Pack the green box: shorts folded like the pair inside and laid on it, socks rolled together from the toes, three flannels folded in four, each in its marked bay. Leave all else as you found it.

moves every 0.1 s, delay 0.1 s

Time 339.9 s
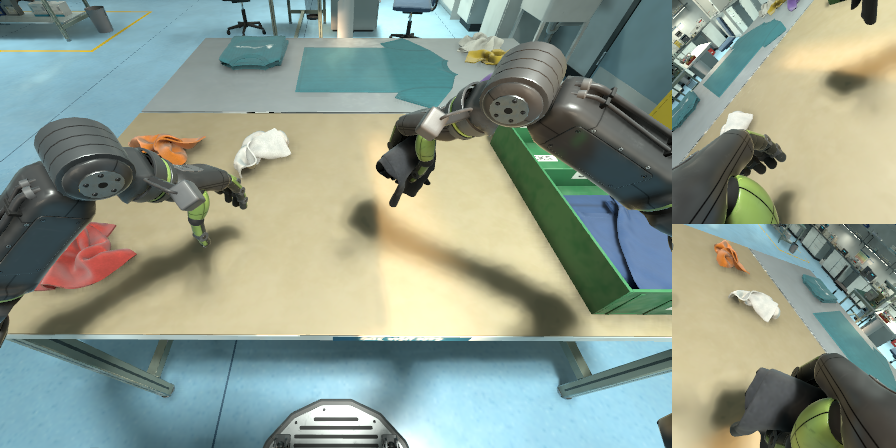C550 R532579350496600507450492586024t515527624i521566625m504566625r487567621l472569609e610560291 L452592330500600500458500409080t515501624i520406625m504406625r487405622l473405607e386584274 E500550

B501495500
B501493500
B500492500
B500491500
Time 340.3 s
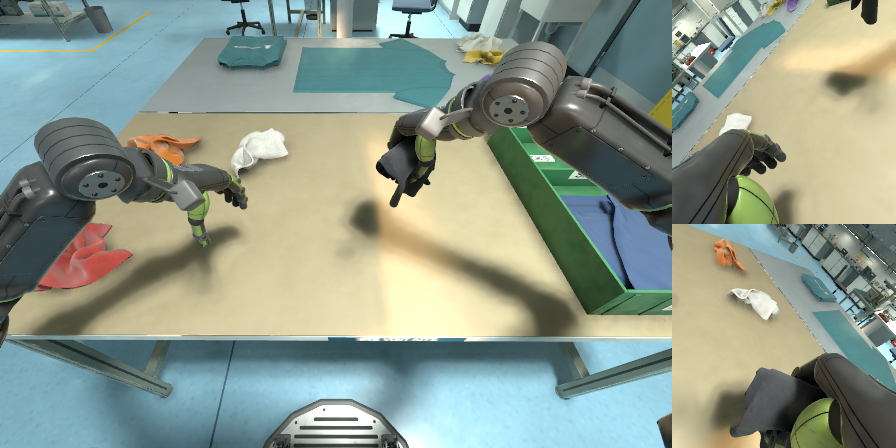C550 R532579350496600507450492586024t515527624i521566625m504566625r487567621l472569609e610560291 L452592330500600500458500409080t515501624i520406625m504406625r487405622l473405607e386584274 E500550

B500491500
B501490500
B501490500
B500489501
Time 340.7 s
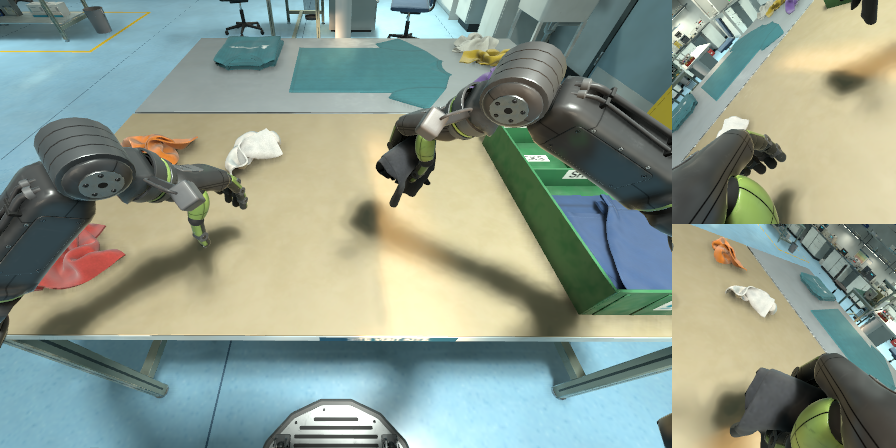C550 R532579350496600507450492586024t515527624i521566625m504566625r487567621l472569609e609560291 L452592330500600500458500409080t515501624i520406625m504406625r487405622l473405607e386584275 E500550

B500490501
B500490500
B501491500
B501491500
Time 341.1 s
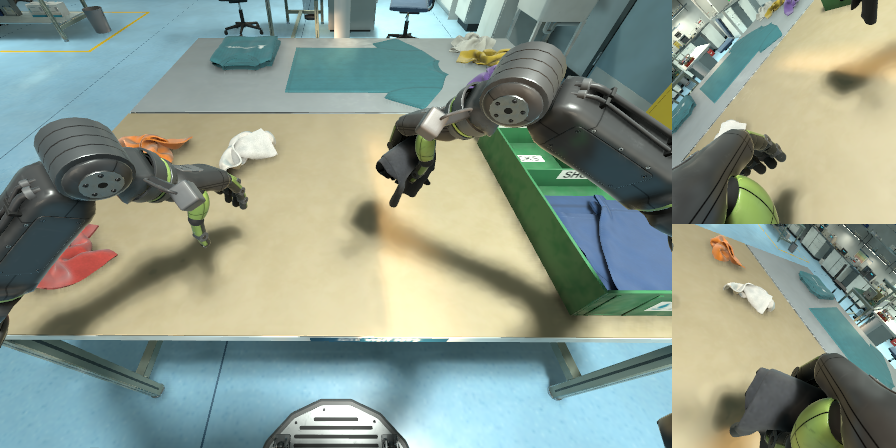C550 R532579349496600507450492586024t515527624i521566625m504566625r487567621l472569609e609560291 L452592330500600500458500409080t515501624i520406625m504406625r487405622l473405607e385584274 E500550

B500492500
B500494500
B500495500
B500496500
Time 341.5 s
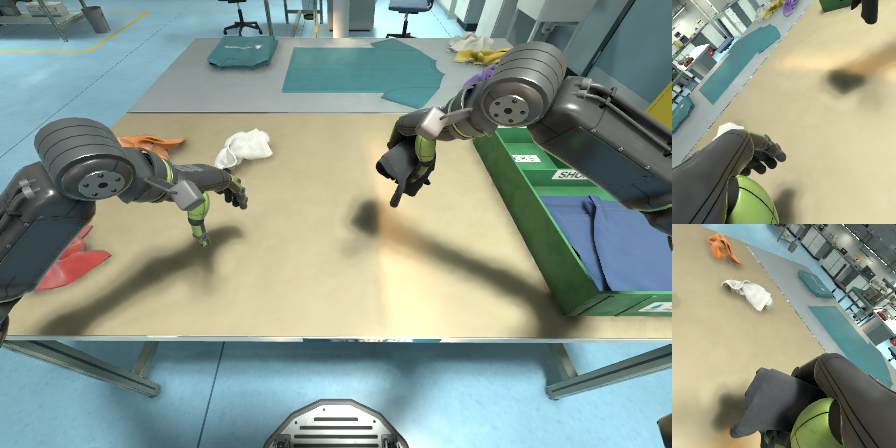C550 R532580350496600507450492586024t515527624i521566625m504566625r487567621l472569609e609560291 L452592330500600500458500409080t515501624i520406625m504406625r487405622l473405607e385584274 E500550

hold
hold
B500499500
Rt500500499 B500498500
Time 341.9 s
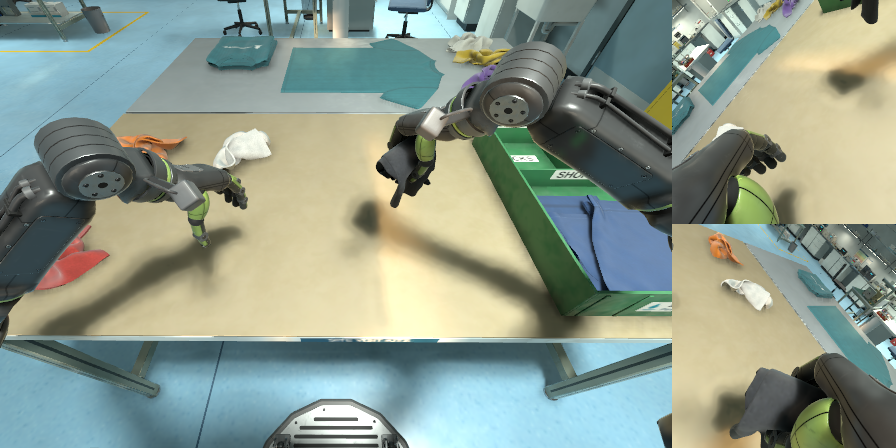C550 R532579350496600507450492586024t515527624i521566625m504566625r487567621l472569609e609560291 L452592330500600500458500409080t515501624i520406625m504406625r487405622l473405607e385584274 E500550

B500496500
B501495500
B501493500
Ri500499500m500499500r500493500l500494500 B500492500
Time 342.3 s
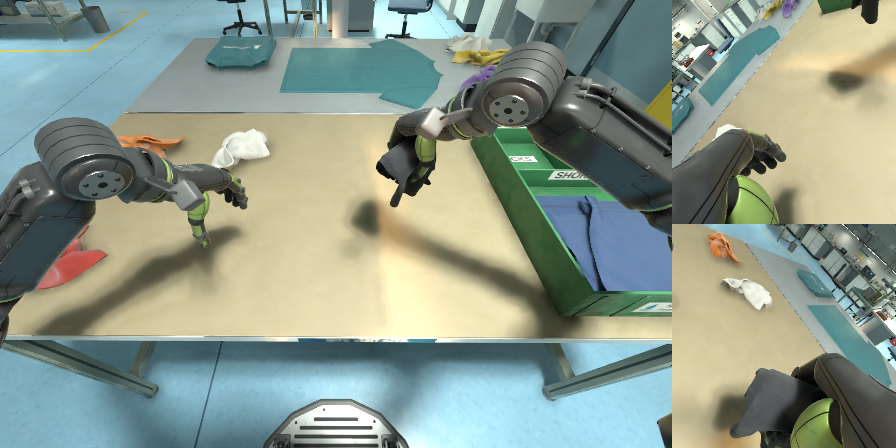C550 R532579350496600507450492586024t515527624i521566625m504566625r487567621l472569609e610560291 L452592330500600500458500409080t515501624i520406625m504406625r487405622l473405607e386584275 E500550

Rt501506499i500496499m500498499 B500491501
Rt501511498i500494499m500496499 B500491501
Rt501512498i500494499 B501490500
Rt500508498l500499500 B501490500
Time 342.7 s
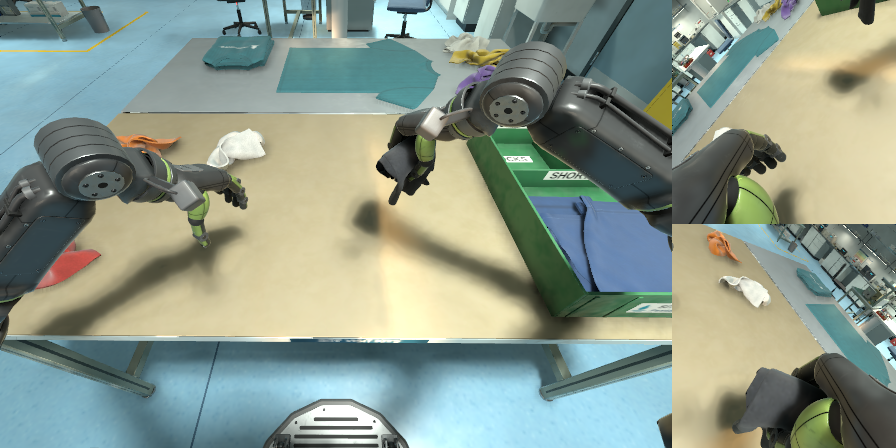C550 R532579349496600507450492586018t516531623i521563625m504564625r487561622l472563609e609560291 L452592330500600500458500409080t515501624i520406625m504406625r487405622l473405607e386584274 E500550

Rt500503500m500498500r500498500l500497500 B500490500
Rt500501500i500498500r500497500 B500490500
Rt500499500i500499500 B501490500
Rr500497500l501498500 B501490500
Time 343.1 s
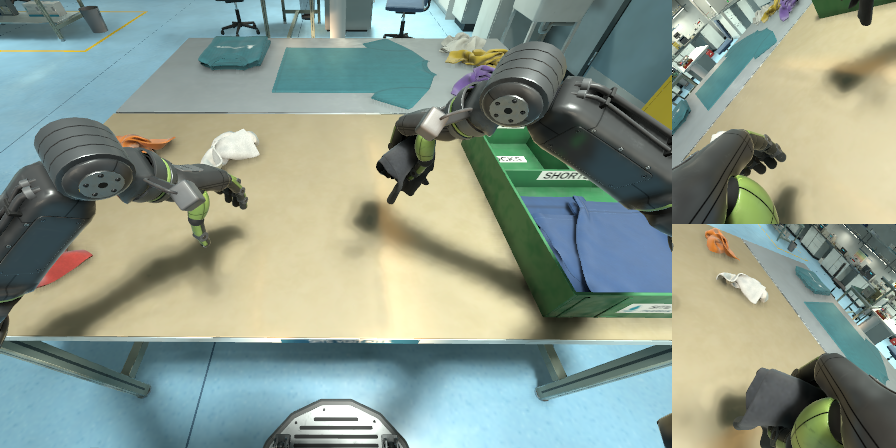C550 R532579350496600507450492586015t515532623i521562625m504562625r487560622l472561609e609560291 L452592330500600500458500409080t515501624i520406625m504406625r487405622l473405607e385584274 E500550

Rt500500501 B500491500
B500492500
Rt500501500 B500493501
Rr500498500l500499500 B500494501
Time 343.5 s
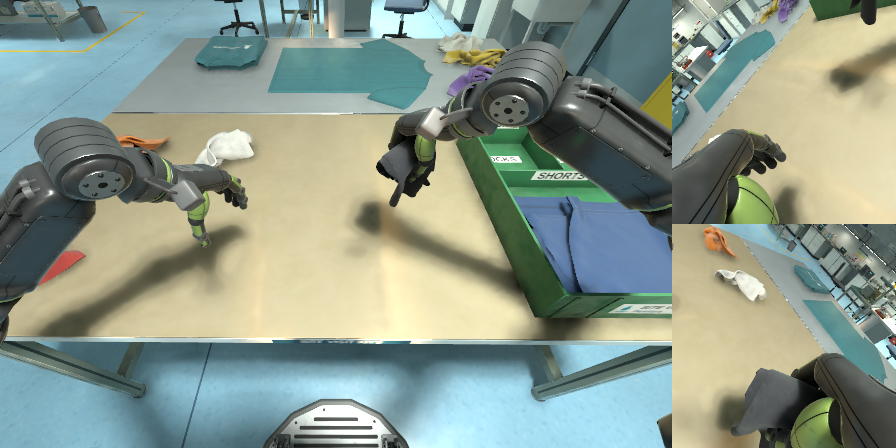C550 R532579350496600507450492586017t515530625i521562625m504562625r487558622l473559609e609560291 L452592330500600500458500409080t515501624i520406625m504406625r487405622l473405607e385584274 E500550

B500496500
hold
B500499500
B501494500
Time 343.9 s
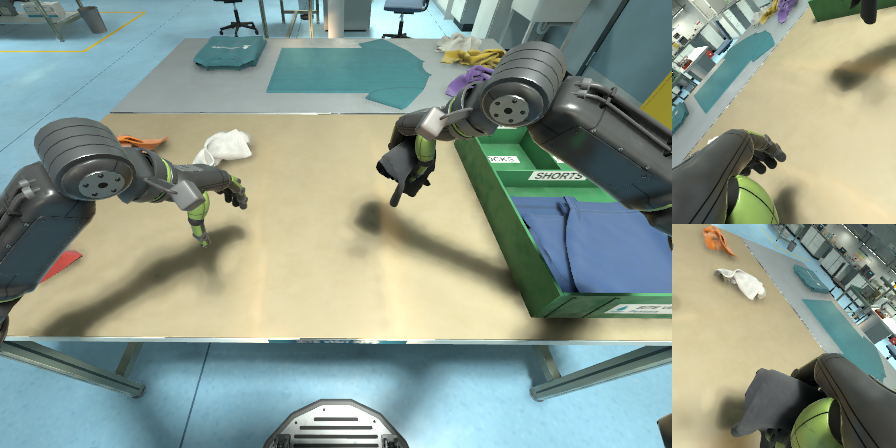C550 R532579350496600507450492586017t515529624i521562625m504562625r487557622l473558609e609560291 L452592330500600500458500409080t515501624i520406625m504406625r487405622l473405607e385584274 E500550

B501485500
B501474501
Rt500501500 B501462501
B502453501
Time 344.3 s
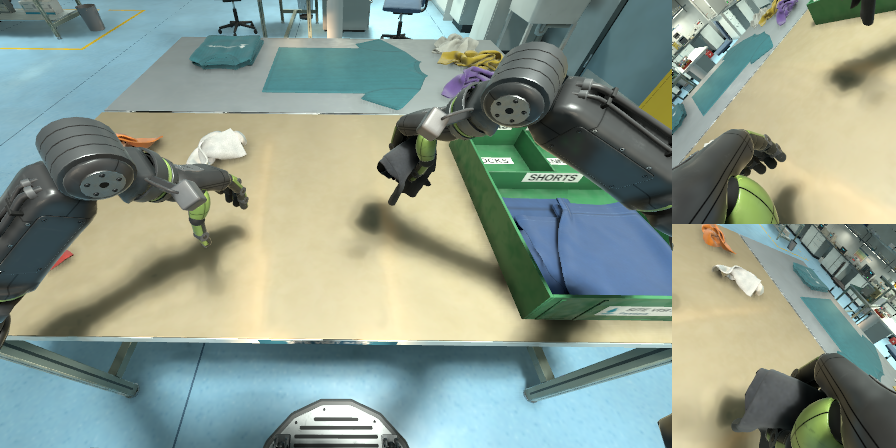C550 R533579350496600507450492586017t515529624i521562625m504562625r487557622l473558609e609560291 L453592330500600500458500409080t515501624i520406625m504406625r487405622l473405607e386584275 E500550

B503446501
B503441501
B503437502
B503437502
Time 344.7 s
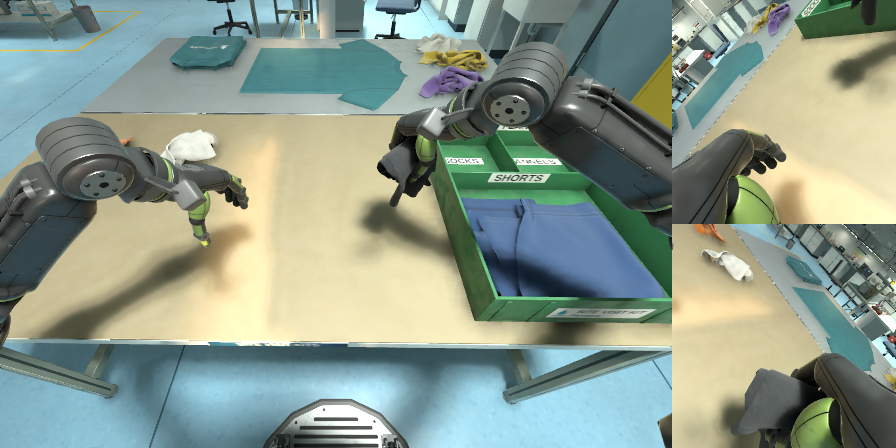C550 R532580350496600507450492586018t515529624i521562625m504562625r487557622l473558609e606560291 L452592330500600500458500409080t515501624i520406625m504406625r487405622l473405607e383584275 E500550

B503439501
B502442501
B502448501
B502457501
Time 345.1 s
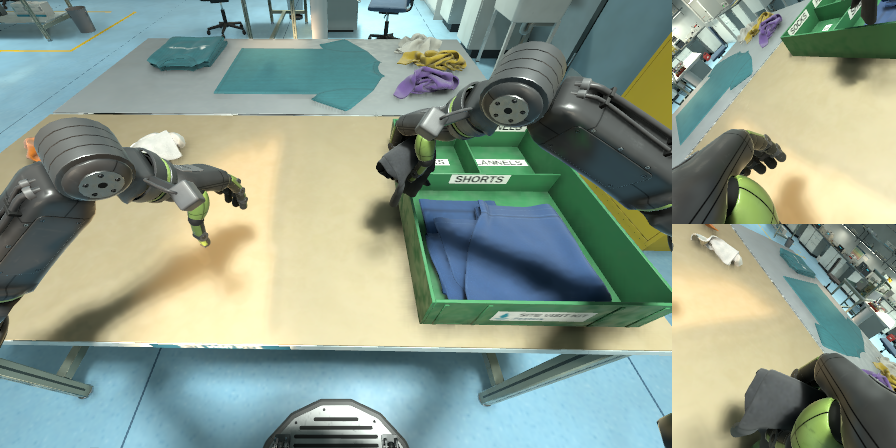C550 R532580349496600507450492586018t515529624i521562625m504562625r487557622l473558609e606560291 L452592330500600500458500409080t515501624i520406625m504406625r487405622l473405607e382584274 E500550

B502467501
B501477501
B500489500
hold
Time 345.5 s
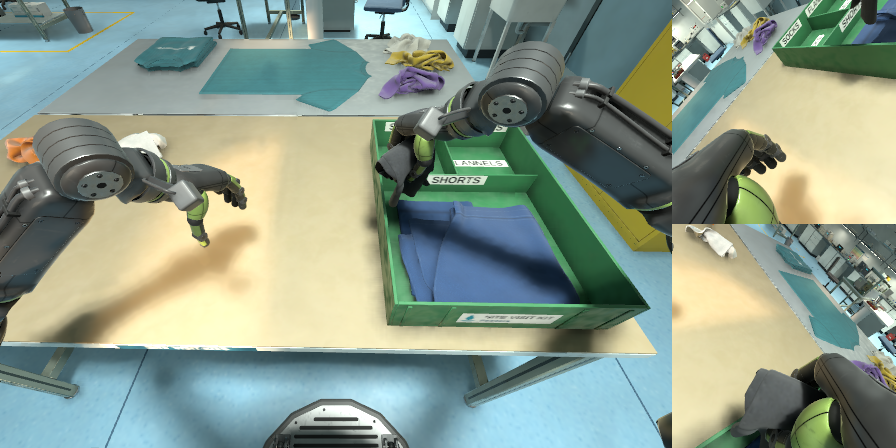C550 R531580349496600507450492586018t515529624i521562625m504562625r487557622l473558609e607560291 L451592330500600500458500409080t515501624i520406625m504406625r487405622l473405607e383584274 E500550

hold
hold
hold
hold
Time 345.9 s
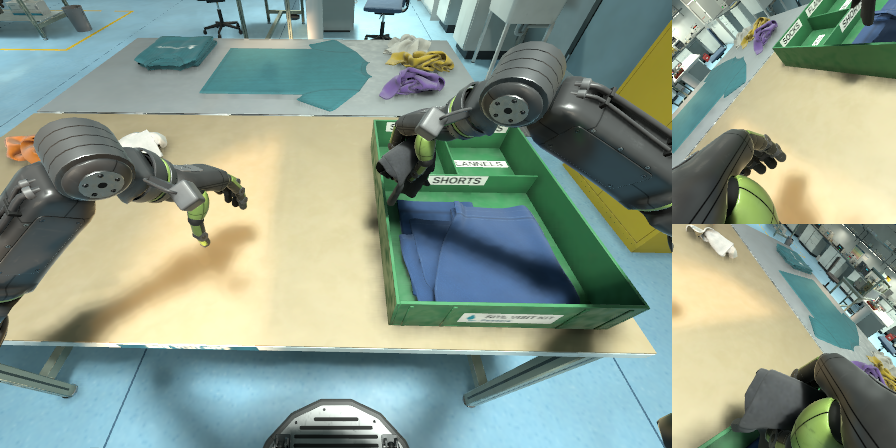C550 R532579350496600507450492586018t515529624i521562625m504562625r487557622l473558609e610560291 L452592330500600500458500409080t515501624i520406625m504406625r487405622l473405607e386584274 E500550

hold
hold
hold
hold
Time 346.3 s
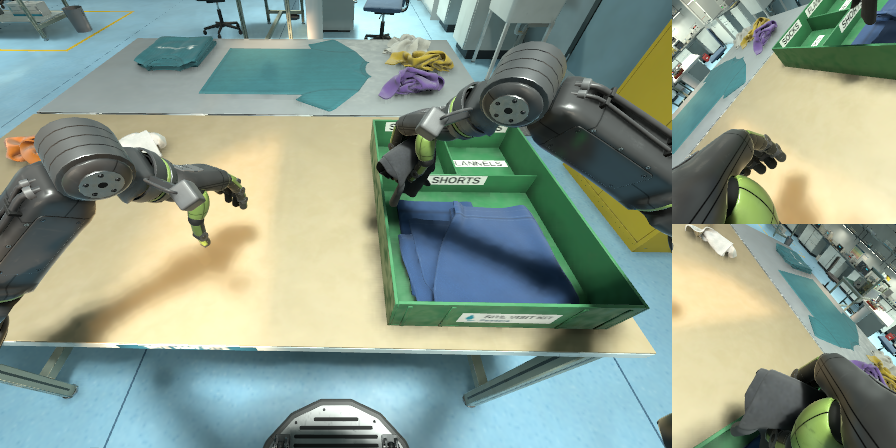C550 R532579350496600507450492586018t515529624i521562625m504562625r487557622l473558609e609560291 L452592330500600500458500409080t515501624i520406625m504406625r487405622l473405607e386584274 E500550

hold
B504500499
B515501497
B528502495
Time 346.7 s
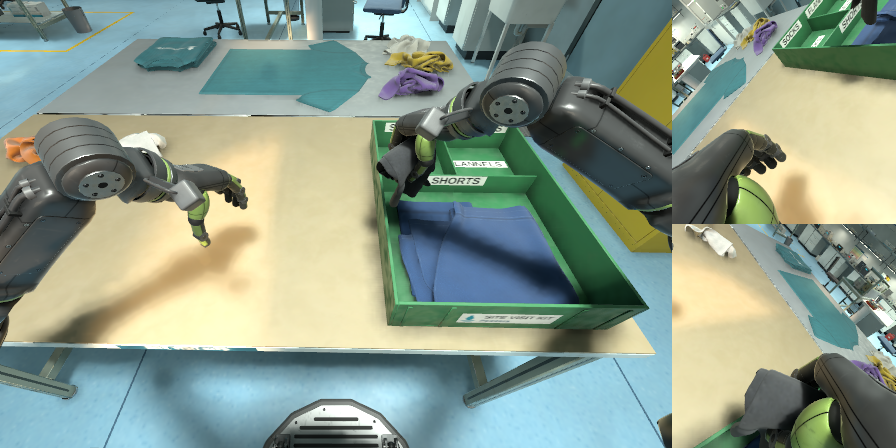C550 R532579350496600507450492586018t515529624i521562625m504562625r487557622l473558609e609560292 L452592330500600500458500409080t515501624i520406625m504406625r487405622l473405607e386584275 E500550

B537502494
B540502493
B534502494
B521501496
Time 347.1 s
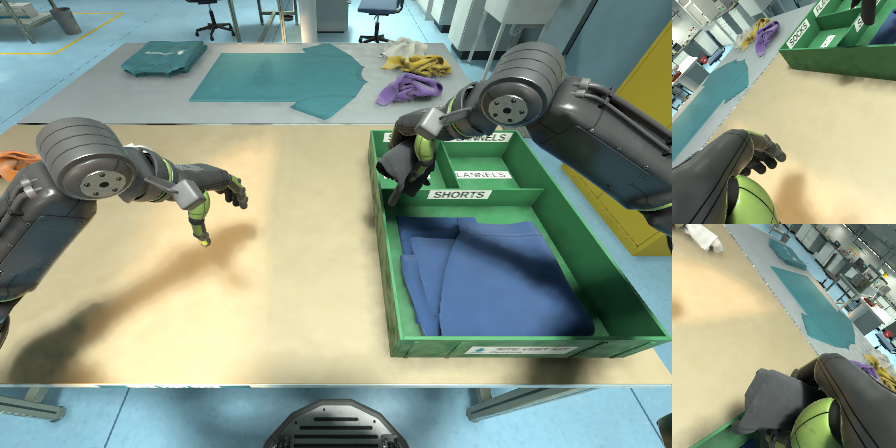C550 R532580350496600507450492586018t515529624i521562625m504562625r487557622l473558609e609560289 L452592330500600500458500409080t515501624i520406625m504406625r487405622l473405607e386584271 E500550

hold
hold
hold
hold
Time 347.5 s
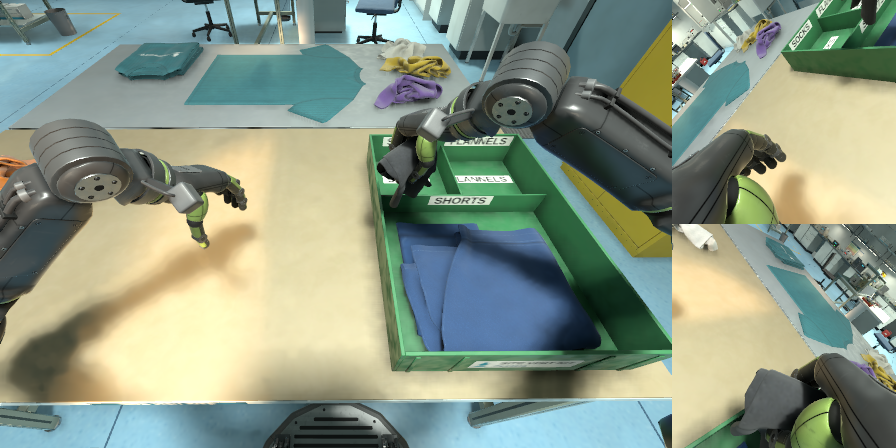C550 R532579349496600508450491586018t515529624i521562625m504562625r487557622l473558609e610560291 L452591329500600501458501409080t515501624i520406625m504406625r487405622l473405607e385584274 E500550

hold
hold
hold
hold
